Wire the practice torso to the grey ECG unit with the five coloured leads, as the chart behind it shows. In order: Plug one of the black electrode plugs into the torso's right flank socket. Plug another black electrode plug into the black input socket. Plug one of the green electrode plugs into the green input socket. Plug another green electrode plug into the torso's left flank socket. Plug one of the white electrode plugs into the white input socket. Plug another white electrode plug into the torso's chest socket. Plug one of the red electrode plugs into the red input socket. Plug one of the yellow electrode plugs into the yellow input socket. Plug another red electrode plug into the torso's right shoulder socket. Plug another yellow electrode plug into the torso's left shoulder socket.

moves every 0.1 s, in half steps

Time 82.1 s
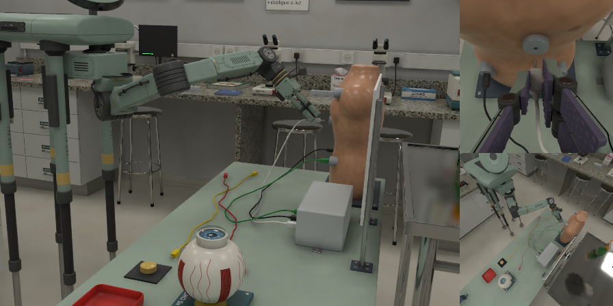C514 R570570652569568477469500405012e457540610

R500500500
hold
R502500500
R506498500500502498500
R509498498500506498500
R511500497
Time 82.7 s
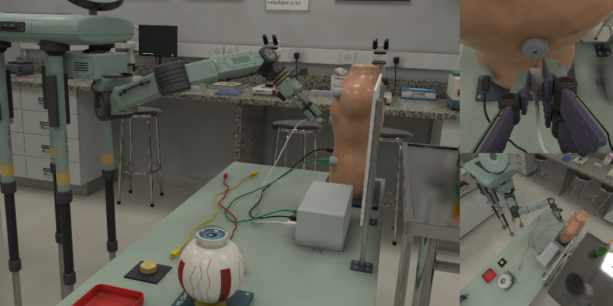C514 R571570652570568476467500406012e458540611

R511500497500504500500
R511500497
R509500498
R506500500
R507500498
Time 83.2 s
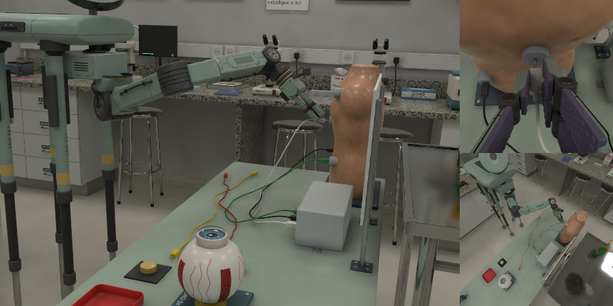C514 R573570651569568475466500406012e459540612

R507500498
R507500498
hold
hold
hold
R507500498
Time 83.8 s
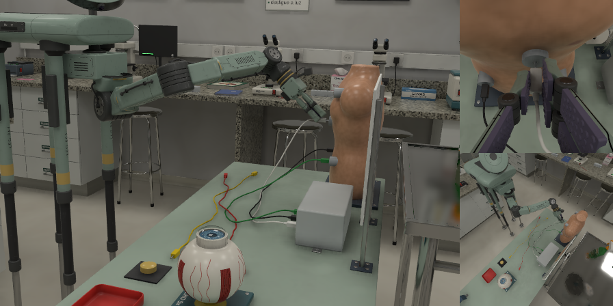C514 R574569651569568475466500406012e460540613

R512502495
R514502493
R514504493
R515504491
R515504491
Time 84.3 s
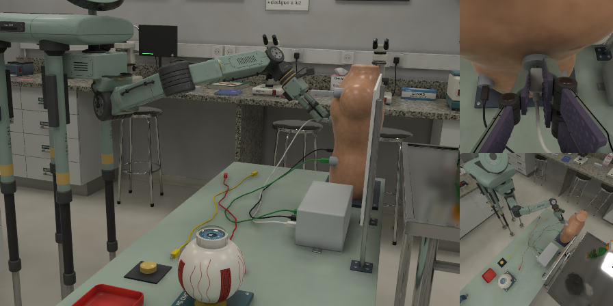C514 R576569650569569476467500406012e461541613

R517504490
R517504492
hold
hold
R505504495
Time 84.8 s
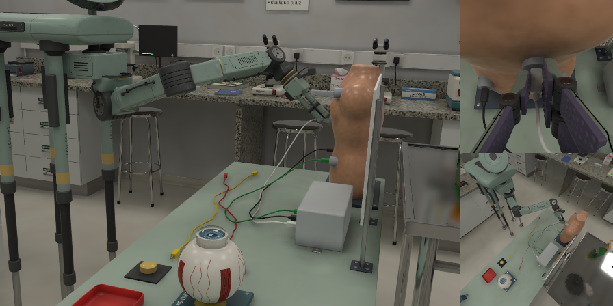C514 R577569650568569476467500406012e461541614

R500502498
R498502500
R498500500
hold
hold
R498500500500500500514
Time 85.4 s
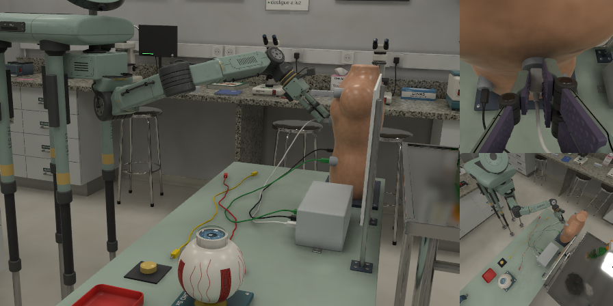C514 R577570650569568476467500406012e461541613

R500500500
hold
hold
R500500500
hold
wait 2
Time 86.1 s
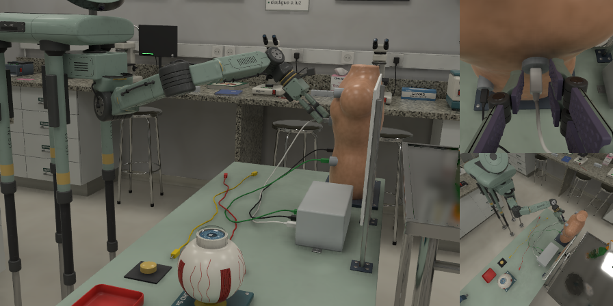C514 R577570650569568476467500406026e461541613

R489494503
R474490506500500500503
R452484509500500500503
R436482507500500500503e470498472
R414480499500504500500e460508461
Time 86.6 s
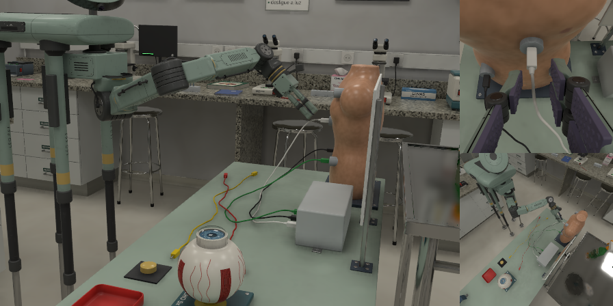C514 R565566652570567476466501406029e456539609

R401484483500508502500e449504456
R398492464498512501500
R405500445498518501500
R415512429498524501500
R424520417497526503500
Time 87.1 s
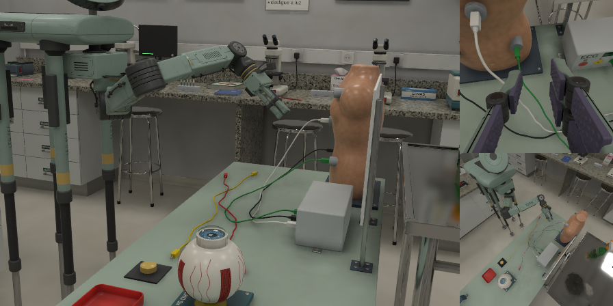C514 R541566639565567464453499412029e440539598

R435528407497526503500
R444532405497526503500
R451536401497528503500
R457536400497528503500
R462538397497526503500
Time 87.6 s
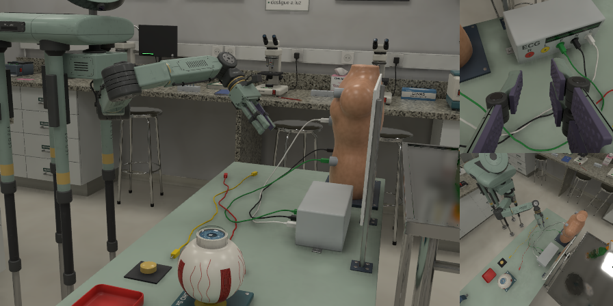C514 R527574615554567449434496425029e425541591

R466538398497526503500
R469542395496528501500
R472542398496526501500
R474542399497526503500
R476540399497526503500
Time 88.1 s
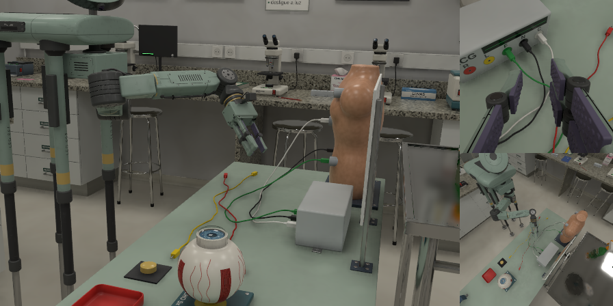C514 R520584590541566437420493441029e415546587

R477540397497526503500
R477542397498524501500
R479544396498526501500
R480542400497524503500e499512498
R482542399497524503500e508506500
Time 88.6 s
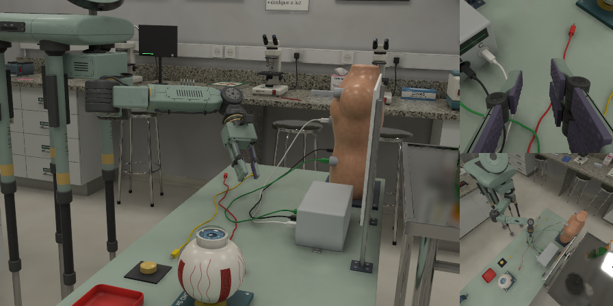C514 R514595563523566429409490461029e412551585

R484542399498524501500e513512499
R486544400498526501500e519520499
R488544400498524501500
R491544399497524503500
R493546397497524503500
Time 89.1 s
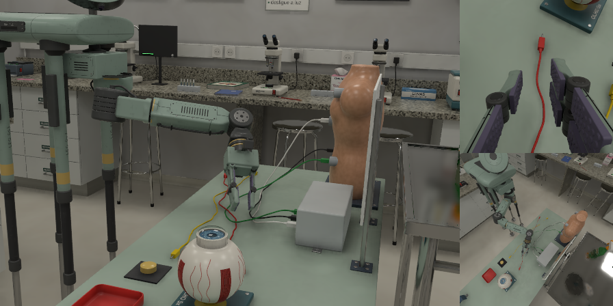C514 R510608534503565424402486485029e418557585

R498546401498520501500
R502546402500516502500
R507540417500508500500
R509534432498502500500
R509524455498500500500
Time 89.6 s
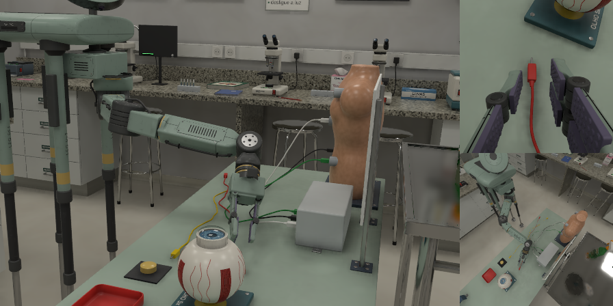C514 R510618512494564424401485495029e429566587

R509514471
R507506487
hold
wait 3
R502500500
hold
